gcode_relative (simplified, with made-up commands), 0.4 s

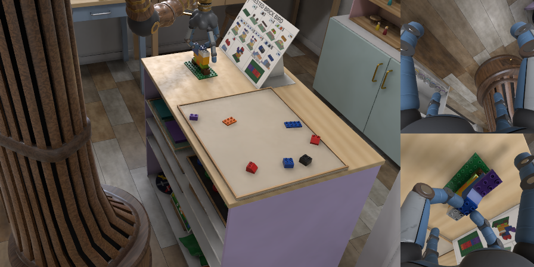R 718 -180 893, 0 0 -100, 81 -59 0, 25, tips 0 -23 163, 115 0 177, 0 21 163, -115 0 177. L 429 493 640, 0 0 -100, 85 -53 0, 195, tips 0 110 179, 110 0 179, 0 -110 179, -110 0 179. Base. Camera -848 -930 1787, 71 33 -62, 46 -89 5

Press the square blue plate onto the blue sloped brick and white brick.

T1 G91 G1 X0.0 Y0.3 Z5.2 A0.0 B0.0 C0.0 S34.1
T1 M100 (thumb) 0.0 -7.9 1.6
T1 M100 (index) 6.5 0.0 -3.2
T1 M100 (middle) 0.1 9.7 1.7
T1 M100 (ring) -5.7 0.0 -3.6
T2 G91 G1 X0.5 Y0.0 Z-0.3
